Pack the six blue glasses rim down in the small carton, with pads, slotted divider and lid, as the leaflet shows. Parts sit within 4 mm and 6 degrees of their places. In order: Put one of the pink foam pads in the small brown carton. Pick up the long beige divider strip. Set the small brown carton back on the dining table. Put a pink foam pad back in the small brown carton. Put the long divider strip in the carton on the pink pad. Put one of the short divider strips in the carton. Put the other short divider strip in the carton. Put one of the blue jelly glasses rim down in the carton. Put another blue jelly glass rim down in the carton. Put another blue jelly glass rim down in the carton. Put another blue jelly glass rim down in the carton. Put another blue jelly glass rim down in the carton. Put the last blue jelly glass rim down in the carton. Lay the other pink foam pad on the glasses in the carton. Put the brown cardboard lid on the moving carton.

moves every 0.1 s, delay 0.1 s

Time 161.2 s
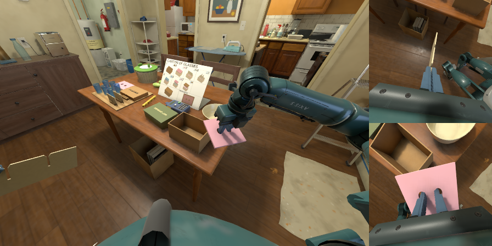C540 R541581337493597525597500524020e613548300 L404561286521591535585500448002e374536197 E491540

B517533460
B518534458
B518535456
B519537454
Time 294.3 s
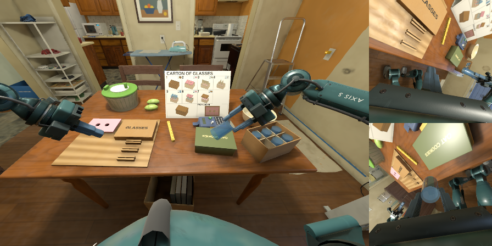C540 R547575337435576502567558454044e628540277 L431576326554579528577440520000e369542244 E491540

R544502504500500481500 L474501493506505518500
R545502504500500481500 L473501493506505518500
R545501503500499481500 L473500493506505518500
R545501504500499481500 L474500493506505518500
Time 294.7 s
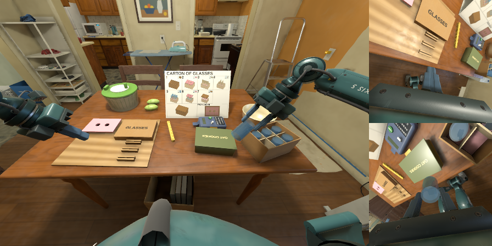C540 R566576339459591501580537454044e628538276 L419576323534588532592461509000e368540240 E491540

R545501504500499481500 L474499494506505518500
R544504504499500481500 L473499494506505518500
R541510503499499481500 L473499494506505518500
R532512502500499485500 L479499495505504514500
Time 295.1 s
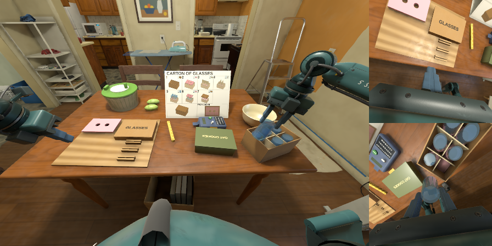C540 R585577340485599501587513453044e628538275 L408576320513591538599487499000e367539234 E491540

R518509502500499491500 L491499497502502507500
R507505501 L498500499
hold
R500501500500500499500 L500501500500500500500
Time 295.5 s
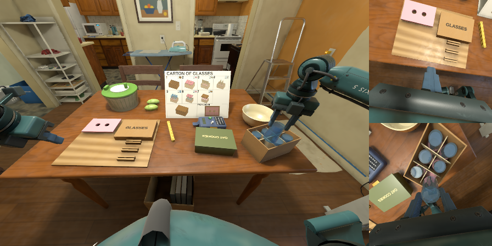C540 R595580340500600500589500454044e629538275 L402575319502591542600500495000e367539231 E491540

hold
hold
hold
R500509499
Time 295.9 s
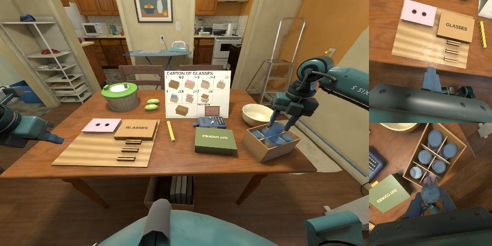C540 R595581340501600500589499454044e628538275 L402575319502591542600500494000e367539231 E491540

R500518499499500501500
R500524499
R500526500
R500532501e501502499 Le500501500
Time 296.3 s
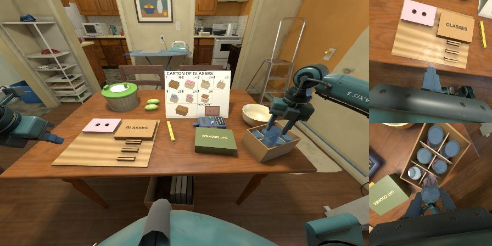C540 R595587340500600499589500454044e629539275 L402575319502591542600500495000e367539231 E491540

R501535502e500503500
R501529501e500503501 Le501498499
R500521500
R499515499 L500499500
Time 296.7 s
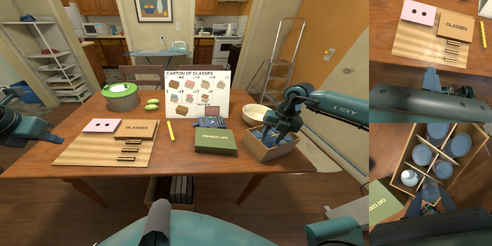C540 R595601341500600499589499454044e629541275 L402576319502591542600500494000e367539231 E491540

R499512498
R499506499
R500502500
R500500500
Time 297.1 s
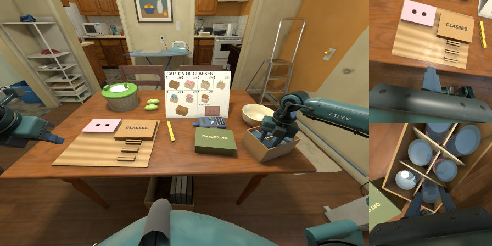C540 R595606340500600499589500454044e629542275 L402576319502591542600500495000e367539231 E491540

hold
R500500500500500500510
R500500500500500500504
hold
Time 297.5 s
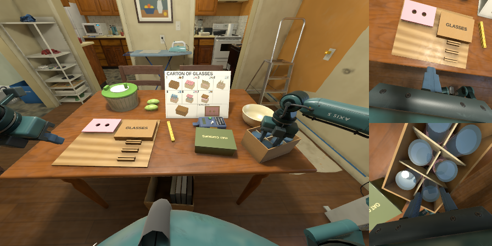C540 R595606340500600499589500454047e629542275 L402576319502591542600500495000e367539231 E491540

hold
R500497499
R500481499
R500462500
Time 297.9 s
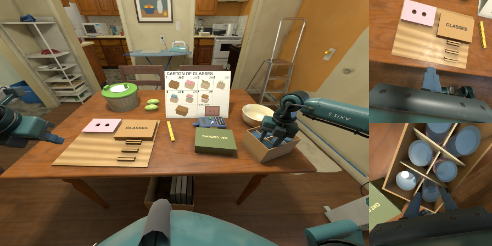C540 R595605340500600499589500454048e629542275 L402576319502591542600500495000e367539231 E491540

R500454500
R500457500
R500471501
R500486501
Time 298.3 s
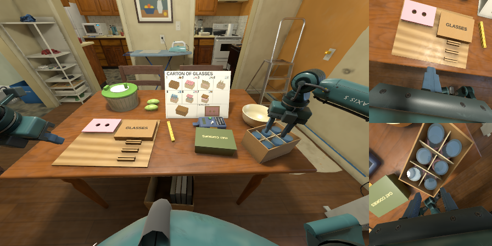C540 R595587340500600499589500454048e629539274 L402576319502591542600500495000e367539231 E491540

R500495500
R500498500
hold
hold
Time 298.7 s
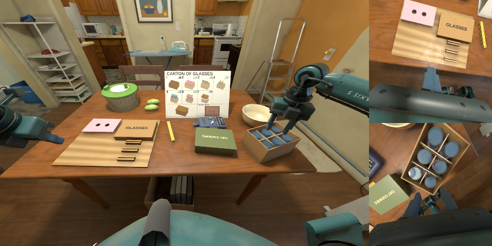C540 R595585340500600499589500454048e629539275 L402576319502591542600500495000e367539231 E491540

hold
B501501501
B504505504
B508510510
B512516515
B515521520
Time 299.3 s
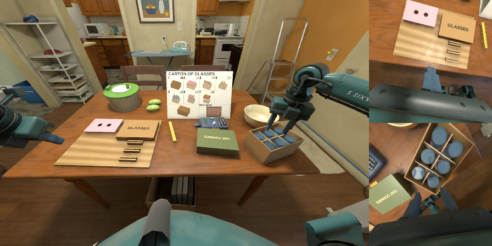C540 R595585340500600499589500454048e628539275 L402575319502591542600500495000e366539231 E491540

B519526523
B522530527
B524533530
B525535533
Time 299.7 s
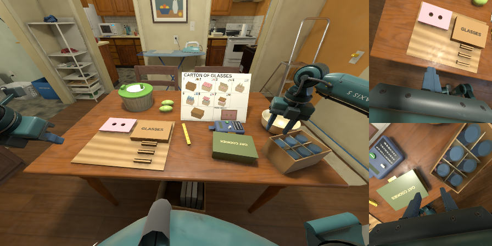C540 R595585340500600499589500454048e628539275 L402575319502591542600500495000e367539231 E491540

B527537534
B527538535
B527538534
B526537534
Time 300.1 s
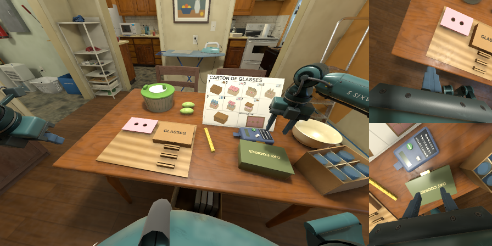C540 R595585340500600499589500454048e629539275 L402576319502591542600500495000e367539231 E491540

B525535532
B523532530
B521529526
B518525523
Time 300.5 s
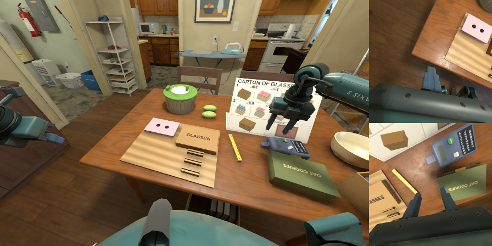C540 R595585340500600499589499454048e629539275 L403576319503591542600500494000e367539231 E491540

B515520519
B511515514
B508509509
hold
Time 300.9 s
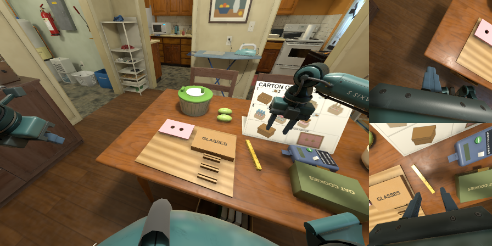C540 R595585340500600499589499454048e629539275 L403576319503591542600500494000e367539231 E491540

hold
hold
hold
hold
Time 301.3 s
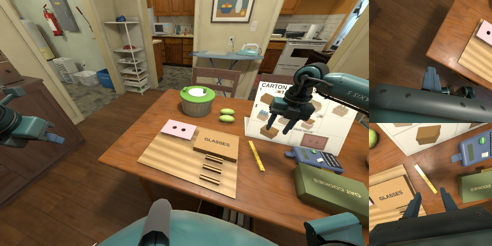C540 R595585340500600499589500454048e628539275 L402576319502591542600500495000e367539231 E491540

hold
hold
R481505508502499499500
R461511516504499499500
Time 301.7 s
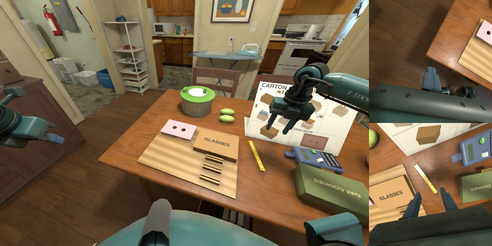C540 R594585341500600499589500454048e629539275 L402576319502591542600500495000e367539231 E491540

R452513520504499498500
R454513519504499498500
R454513519505498498500
R454513519505498499500
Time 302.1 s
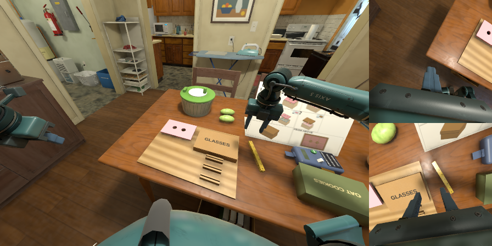C540 R575591349503600505590500456048e622540287 L402576319502591542600500495000e367539231 E491540

R453513519504499499500
R454512519505499498500e470500531
R454512519505498498500
R454512519505498499500
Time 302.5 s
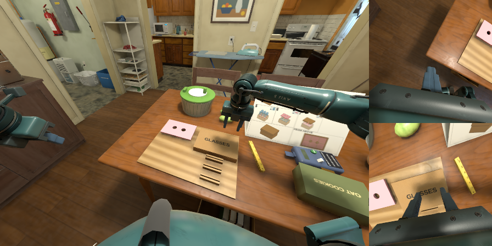C540 R555596357506599512591500458048e610541301 L402576319502591542600500495000e367539231 E491540

R454513518505499499500
R454513519505499498500
R453513519504498498500
R453512519504498499500
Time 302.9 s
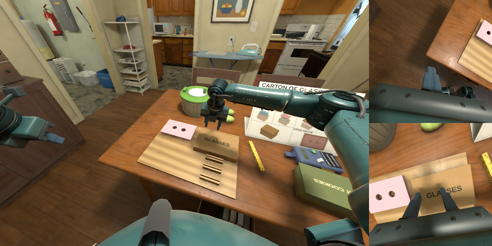C540 R535602366508598518591500459048e594543312 L402576319502591542600500495000e367539231 E491540

R454512518505498499500
R455512518505499498500
R454513519505499498500
R454512519505498498500
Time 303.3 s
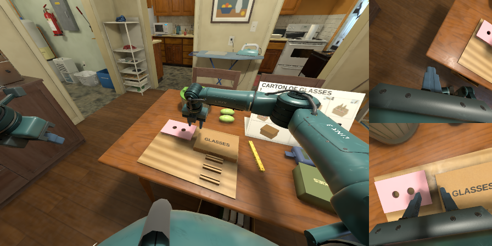C540 R516607374511596524592500461048e575546320 L402576319502591542600500495000e367539231 E491540

R454512519505498498500
R457512518505498499500
R471508512
R486503506502500500500
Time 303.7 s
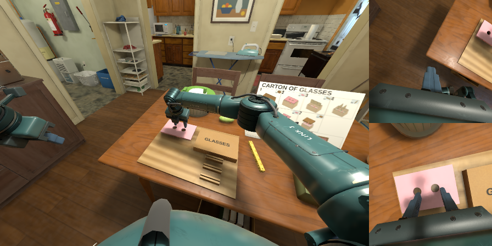C540 R497612382512594531593500464048e552550321 L402576319502591542600500495000e367539231 E491540

R496501503
hold
hold
R500500500
hold
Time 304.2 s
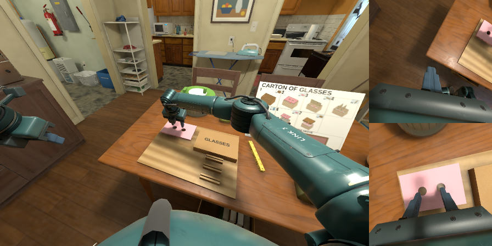C540 R495612383512594532593500463048e547550320 L402576319502591542600500495000e367539231 E491540

hold
R501511501496501501500
R503521502493501502500
R502521502494501502500
R502514502497501501500
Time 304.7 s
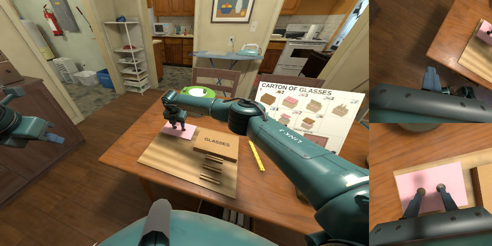C540 R495617384511596527593500463048e544553320 L402576319502591542600500495000e367539231 E491540

R501510502
R501509503
hold
hold
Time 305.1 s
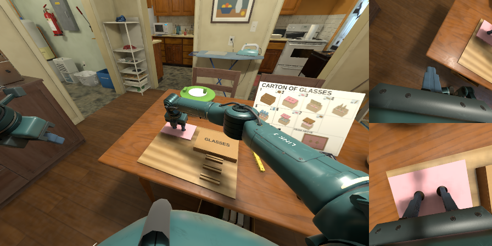C540 R496622385510597524592500462048e541556318 L402576319502591542600500495000e367539231 E491540

R500500500
R500500500500500500476
hold
hold
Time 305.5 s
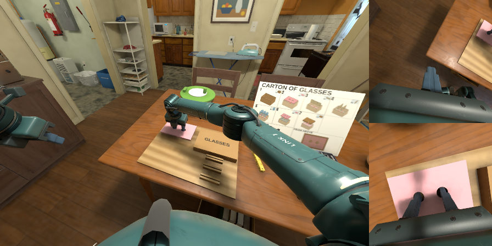C540 R496622385510597524592500462042e541556318 L402576319502591542600500495000e367539231 E491540

hold
hold
hold
hold
hold
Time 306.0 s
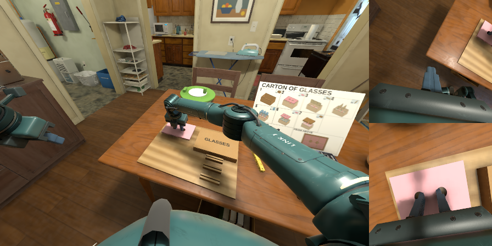C540 R496622385510597524592500462028e541556318 L402576319502591542600500495000e367539231 E491540

R500480500500500500490
R500461500
R500451501
R500453500
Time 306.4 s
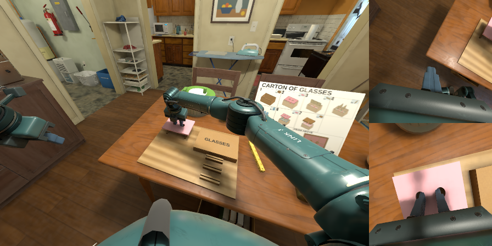C540 R496612385510596524592500462025e543552320 L402576319502591542600500495000e367539231 E491540

R500453500
R500456500
R500473500
R500491500
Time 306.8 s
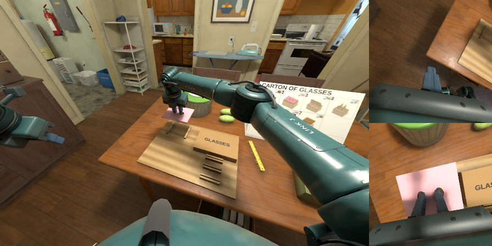C540 R496593385510596524592500462022e545542321 L402576319502591542600500495000e367539231 E491540

hold
hold
B500500499
B500499494
B499498483
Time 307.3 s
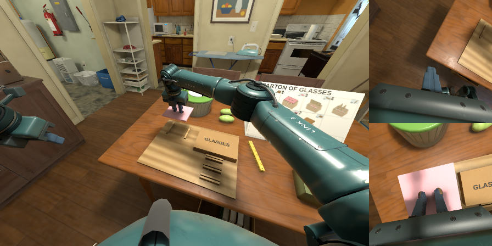C540 R496592385510597524592500462021e545540321 L402576319502591542600500495000e367539231 E491540

B499496470
R501500500500500501500 B499495457
B499493447
B498492438
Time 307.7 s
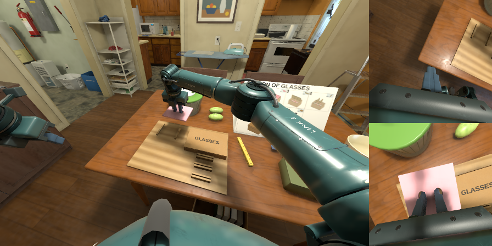C540 R496592385510597524592500462020e543540322 L402576319503591542600500494000e366539228 E491540

R500500500 B498492432
B498492426
B498491423
B498490422
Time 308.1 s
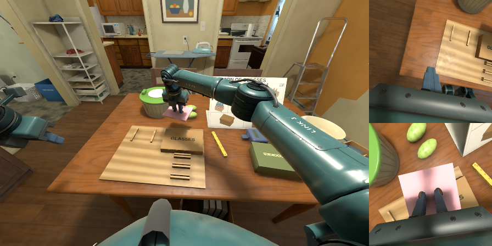C540 R496592385510597524592500462020e542540322 L402576319503591542600500495000e366539227 E491540

B498491424
B498491427
B498492432
B498493440
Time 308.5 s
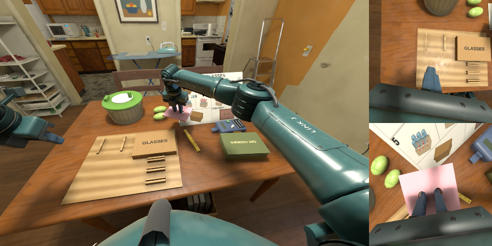C540 R496592385510597524592500462020e543540322 L402576319502591542600500495000e366539227 E491540

B498494449
R499499500500500499500 B499495460
B499497471
B500498484
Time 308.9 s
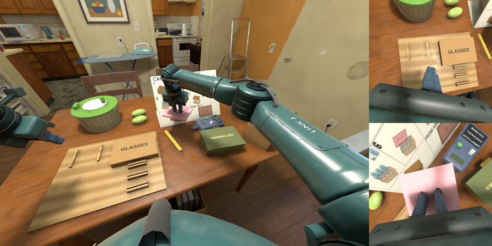C540 R496592385510597524592500462020e544540321 L402576319502591542600500495000e366539229 E491540

hold
hold
hold
hold
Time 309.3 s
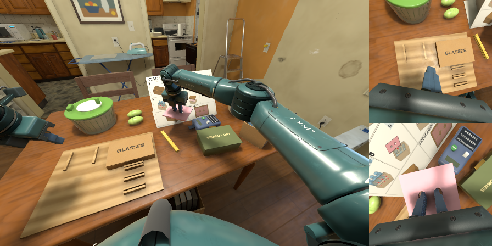C540 R496592385510597524592500462020e545540321 L402576319502591542600500495000e367539231 E491540

hold
R521500497501494500500
R542499493502487500500
R553499492502485501500
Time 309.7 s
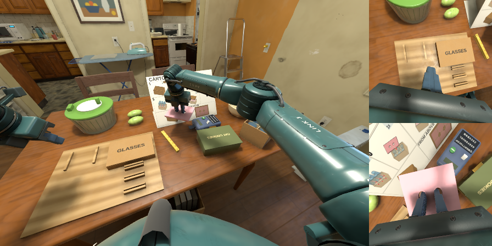C540 R502592384509596526595500467020e550540321 L403576319503591542600500495000e367539231 E491540

R551499491502484501500
R550500491501484500500
R552500491501484500500
R552500491502484501500
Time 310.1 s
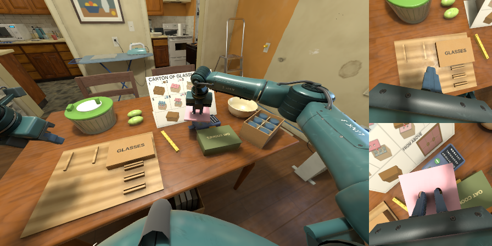C540 R523592380502595530600501490020e578541319 L402576319503591542600500494000e367539231 E491540

R551499491502485501500
R550499491502485500500
R550500491501485500500
R550500491501485500500
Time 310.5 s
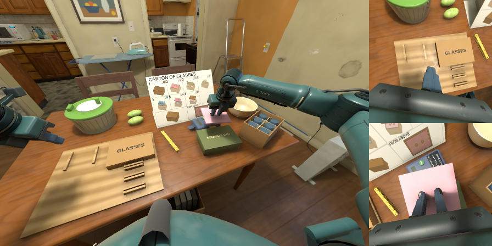C540 R545591376494594533599502514020e601542309 L402576319503591542600500494000e367539231 E491540

R550500491502485500500
R550500490502484500500
R550499490502484500500
R550499491502485500500
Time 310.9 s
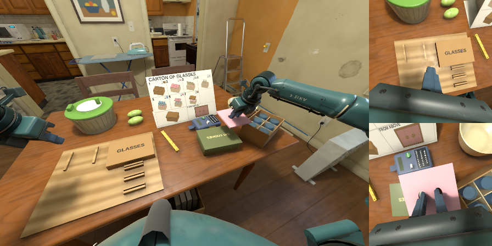C540 R566591371486593533593501536020e616543295 L402576319503591542600500494000e367539231 E491540

R550500490502485501500
R551500490501484501500
R548500491501485500500
R532499494501490500500
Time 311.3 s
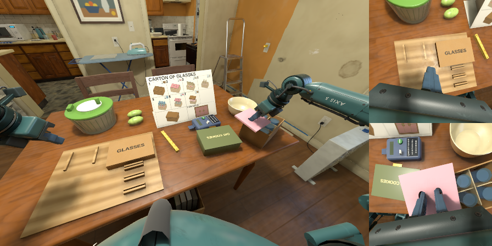C540 R587591367478592531583501556020e626543281 L402576319502591542600500494000e367539231 E491540

R515500497501495500500
R505500499
R502500500
hold
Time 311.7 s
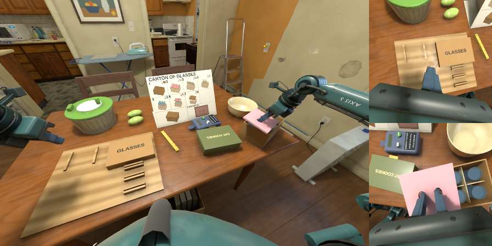C540 R594591365476592531579500562020e628543277 L402576319502591542600500495000e367539231 E491540

hold
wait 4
R499500500
hold
hold
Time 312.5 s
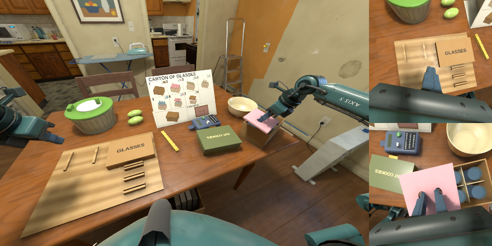C540 R594591365476592531579500561020e628543277 L402576319502591542600500495000e367539231 E491540

hold
R516504513501499500500
R532508527502499501500e493501515
R537512531502500501500e490501519
R533513527502500501500
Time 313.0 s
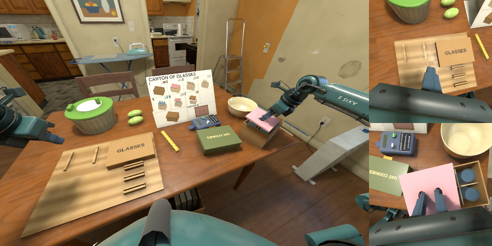C540 R602593372475591532578500562020e625543282 L402576319502591542600500495000e367539231 E491540

R520518516
R508521506500500499500
R503516500496501496500
R502509498492500493500
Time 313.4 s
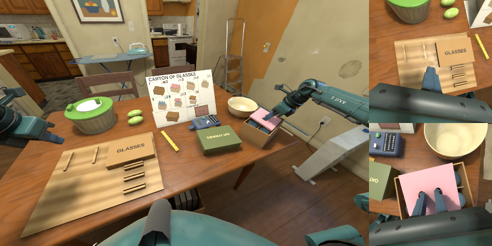C540 R609600378474591533578500562020e623545286 L402576319502591542600500495000e367539231 E491540

R501506499493500493500
R500507500495500495500
R500507500496500497500
R499506500497500497500
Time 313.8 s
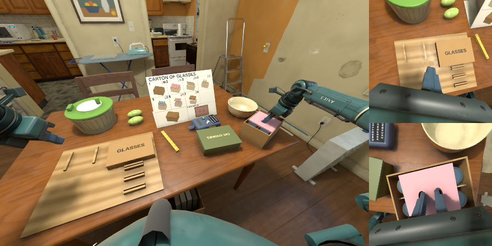C540 R610603378482595524578499562020e620545290 L402576319502591542600500495000e367539231 E491540

R500503500498500498500
hold
R500501500
hold
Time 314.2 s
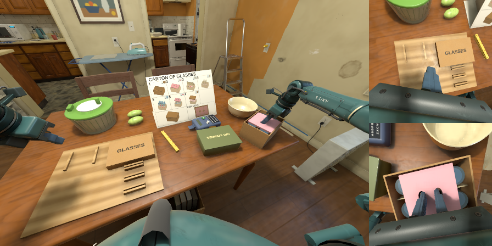C540 R610605378484597521578499562020e618545292 L402576319502591542600500495000e367539231 E491540

R500501500500500500516
hold
hold
hold
R499497499 L500503501500499500500
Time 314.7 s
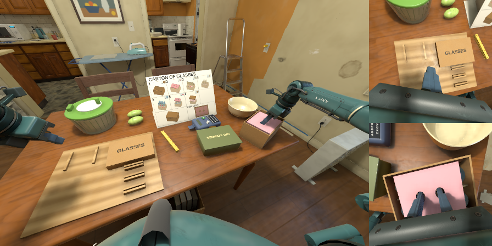C540 R610605378484597521578499562036e618545292 L402576319502591542600500495000e367539231 E491540

R492486496500501501500 L501517508499495497500
R483475492500502501500 L503532515499491494500
R467480491500503501500 L504540518498489493500
R453492491499503502464 L503541518498489493500
